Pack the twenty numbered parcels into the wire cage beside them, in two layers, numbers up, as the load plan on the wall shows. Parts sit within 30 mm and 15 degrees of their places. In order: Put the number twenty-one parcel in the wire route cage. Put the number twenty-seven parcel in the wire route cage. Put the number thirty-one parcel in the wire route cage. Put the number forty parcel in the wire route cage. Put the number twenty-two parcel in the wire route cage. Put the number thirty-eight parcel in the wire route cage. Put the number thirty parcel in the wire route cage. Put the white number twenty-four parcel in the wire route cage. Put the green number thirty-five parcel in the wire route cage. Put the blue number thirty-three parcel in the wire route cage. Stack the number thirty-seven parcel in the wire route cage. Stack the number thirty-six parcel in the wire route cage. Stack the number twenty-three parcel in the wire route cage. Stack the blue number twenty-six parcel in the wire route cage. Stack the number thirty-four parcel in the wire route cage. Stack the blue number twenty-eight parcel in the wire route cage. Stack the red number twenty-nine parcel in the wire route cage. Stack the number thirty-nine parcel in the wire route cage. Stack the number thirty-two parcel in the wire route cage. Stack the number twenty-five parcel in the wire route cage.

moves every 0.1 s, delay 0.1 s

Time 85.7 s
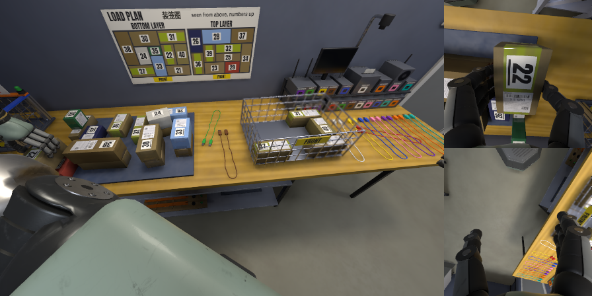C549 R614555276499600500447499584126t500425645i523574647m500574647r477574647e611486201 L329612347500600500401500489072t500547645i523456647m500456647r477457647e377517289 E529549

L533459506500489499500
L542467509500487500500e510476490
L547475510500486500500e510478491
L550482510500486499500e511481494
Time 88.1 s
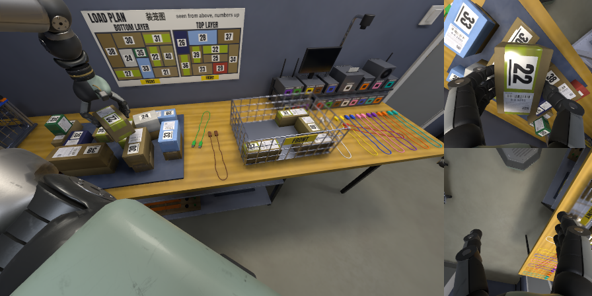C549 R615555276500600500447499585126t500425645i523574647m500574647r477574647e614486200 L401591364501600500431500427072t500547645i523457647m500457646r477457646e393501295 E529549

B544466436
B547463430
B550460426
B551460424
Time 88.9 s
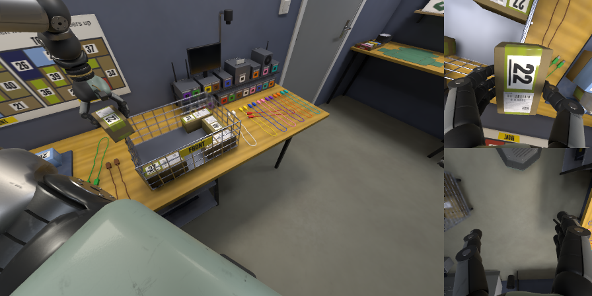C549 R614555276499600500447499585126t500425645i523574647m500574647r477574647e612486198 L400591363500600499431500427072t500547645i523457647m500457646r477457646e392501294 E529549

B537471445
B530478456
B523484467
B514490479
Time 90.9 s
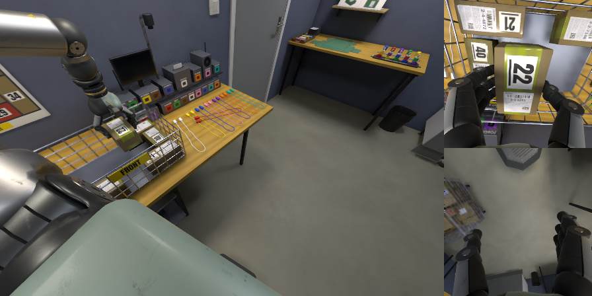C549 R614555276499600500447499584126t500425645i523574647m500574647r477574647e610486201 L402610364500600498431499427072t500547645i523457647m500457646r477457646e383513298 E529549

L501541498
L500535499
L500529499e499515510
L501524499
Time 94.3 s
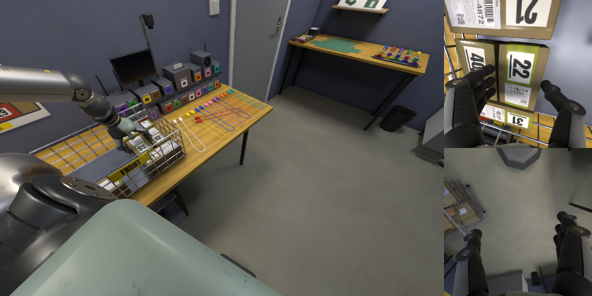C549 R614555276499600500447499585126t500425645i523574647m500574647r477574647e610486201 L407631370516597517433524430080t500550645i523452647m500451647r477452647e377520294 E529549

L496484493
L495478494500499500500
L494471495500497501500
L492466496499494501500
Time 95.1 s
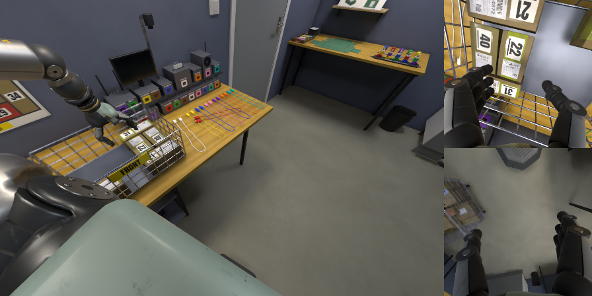C549 R614555276499600500447499585126t500425645i523574647m500574647r477574647e610486201 L394610365509598515450518415086t500552645i523449647m500449647r477449647e380507284 E529549

L453485489494476503500e506490501
L452488489493477502500
L453492489493478501500
L458495490494479501500
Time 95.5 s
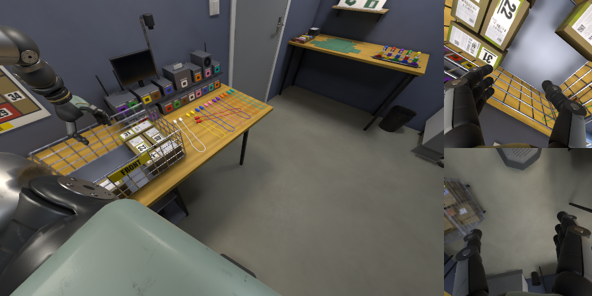C549 R614555276499600500447499585126t500425645i523574647m500574647r477574647e610486201 L373604361501600507484507402086t500552645i523449647m500449647r477449647e382505285 E529549

L466497492495483501500
L475498494497488500500
L486498496498493500500
hold
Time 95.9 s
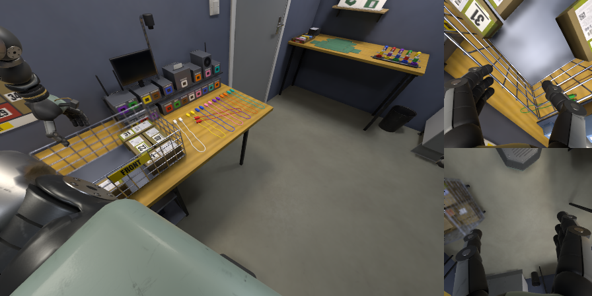C549 R614555276499600500447499584126t500425645i523574647m500574647r477574647e610486201 L359603358501600501507501400086t500552645i523449647m500449647r477449647e383507289 E529549

L501498498500500501500
hold
hold
hold
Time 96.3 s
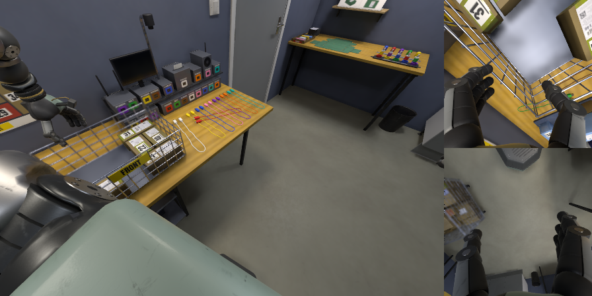C549 R614555276499600500447499585126t500425645i523574647m500574647r477574647e610486201 L359603358500600500508500400086t500552645i523449647m500449647r477449647e383507289 E529549

B496503506
L500499499 B489507517
B481512530
B474516541
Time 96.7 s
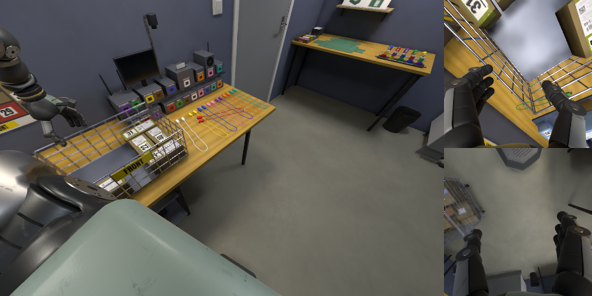C549 R613556276499600500447499585126t500425645i523574647m500574647r477574647e607486201 L358603358499600500508500400086t500552645i523449647m500449647r477449647e378507285 E529549

B467520550
B461522559
B457524566
B454526572
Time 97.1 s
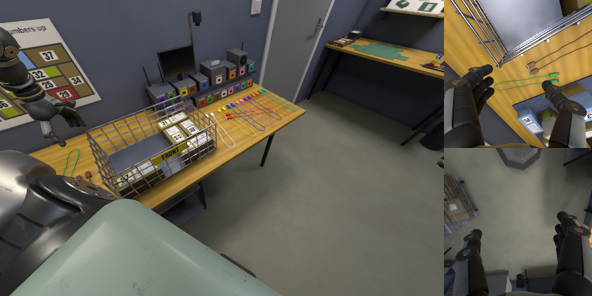C549 R613555276499600500447499584126t500425645i523574647m500574647r477574647e608486202 L358603357500600500508500400086t500552645i523449647m500449647r477449647e378507283 E529549

B452528575
B452528575
B452527574
B453526572
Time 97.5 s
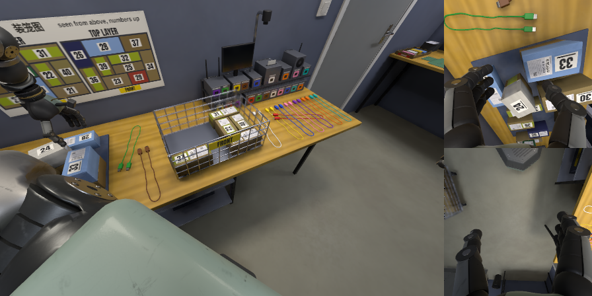C549 R614555276499600500447499584126t500425645i523574647m500574647r477574647e608486202 L359603358500600500508500400086t500552645i523449647m500449647r477449647e378507283 E529549

B456525568
B461523562
B466520554
B473516543
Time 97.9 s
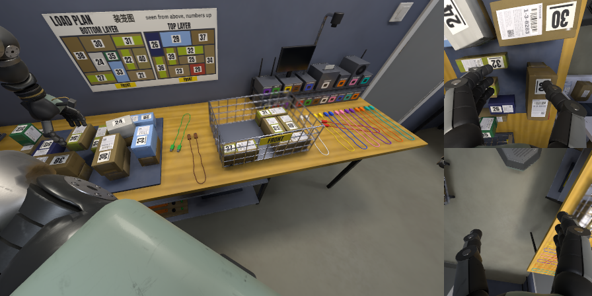C549 R614555276499600500447499585126t500425645i523574647m500574647r477574647e610486202 L359603358500600500508500400086t500552645i523449647m500449647r477449647e381507286 E529549

B480512532
B487508521
B494504509
hold
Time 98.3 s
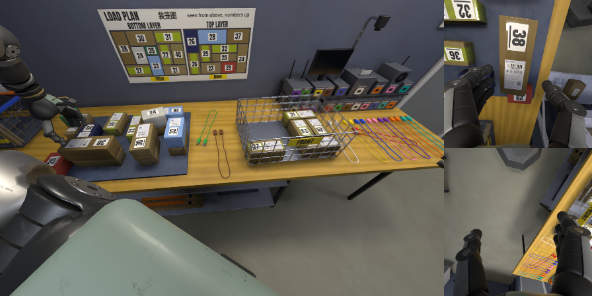C549 R614555276500600500447499585126t500425645i523574647m500574647r477574647e611486202 L359603358500600500508500400086t500552645i523449647m500449647r477449647e384507289 E529549

hold
hold
hold
hold
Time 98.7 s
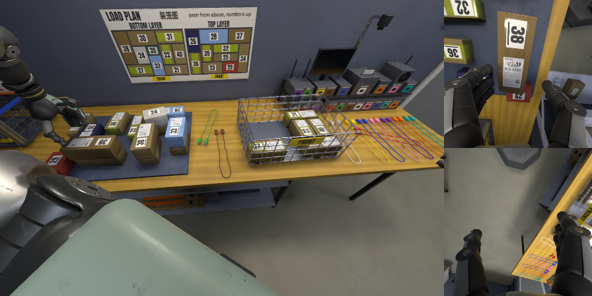C549 R614556276499600500447499585126t500425645i523574647m500574647r477574647e610486201 L359603358500600500508500400086t500552645i523449647m500449647r477449647e382507288 E529549

hold
hold
hold
L507505504500501500500
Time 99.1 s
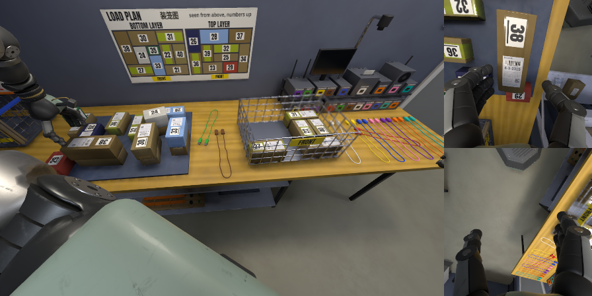C549 R614555276499600500447499584126t500425645i523574647m500574647r477574647e610486201 L359603358500600500508500400086t500552645i523449647m500449647r477449647e383507289 E529549

L512513508500502500500
L511523507500503500500
L507530505
L504530502
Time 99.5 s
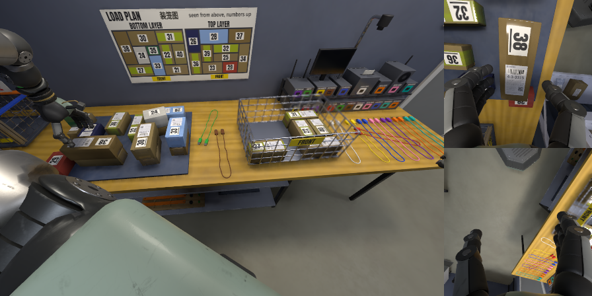C549 R614555276499600500447499585126t500425645i523574647m500574647r477574647e610486201 L362611361500600500504500400086t500552645i523449647m500449647r477449647e381512293 E529549

R500499498 L501525500
L500519499
L501514498
L501506498
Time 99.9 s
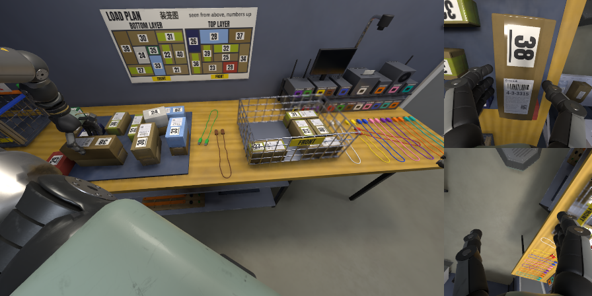C549 R614555276499600500447499584126t500425645i523574647m500574647r477574647e610486201 L363622362500600500504500400086t500552645i523449647m500449647r477449647e379517294 E529549

hold
L500498499
hold
Lt500496500i500501500m500501500r500502500
Lt500493500i500505500m500505500r500505500
Lt500494500i500508500m500508500r500509500
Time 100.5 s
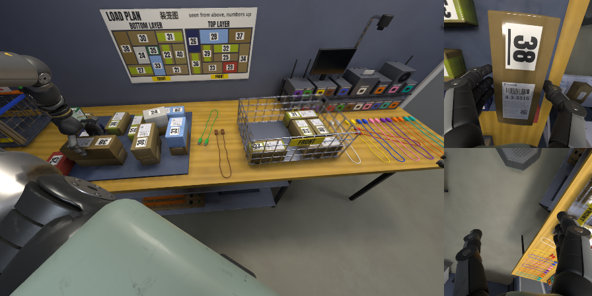C549 R614555276499600500447499585126t500425645i523574647m500574647r477574647e610486201 L363623362500600500504500400084t500551645i523449647m500449647r477450647e379517294 E529549

Lt500497500i500510500m500510500r500505500
Lt500503500i500505500m500505500r500505500
Lt500501500i500500499m500499500r500501500
Lt500493500i500501500m500501500r500504500
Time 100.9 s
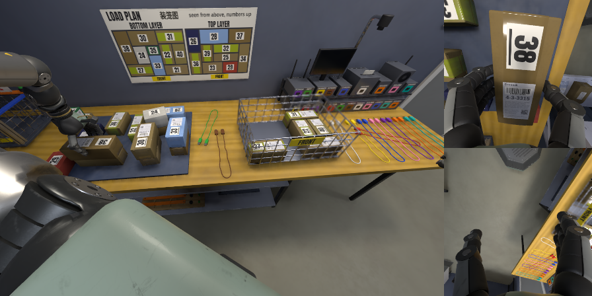C549 R614555276499600500447499584126t500425645i523574647m500574647r477574647e610486201 L363623362500600500504500400077t500550645i523456646m500455647r477456647e379517294 E529549

Lt500487500i500505500m500505500r500506500
L501497498t500486500i500507500m500507500r500507500
L501486499500502500500t500485499i500510499m500510499r500510499
L502473499500506500500r500511499
L506465499500512500500i500510499
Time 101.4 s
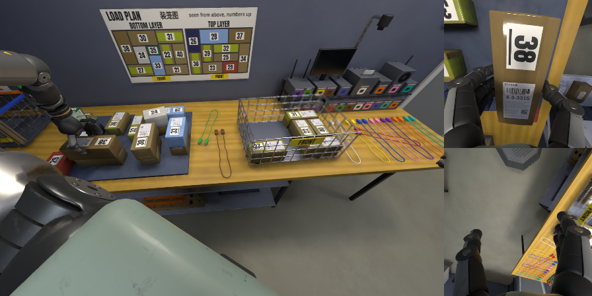C549 R614555276499600500447499584126t500425645i523574647m500574647r477574647e610486201 L363619362500600500502500400072t500547645i523457646m500457647r477457647e380514293 E529549

L513460501500519500500t500485499i500509500e514474497
L521459503500525500500r500509500e518471499
L528460505500528500500e520472500
L535466506500529500500e520476501
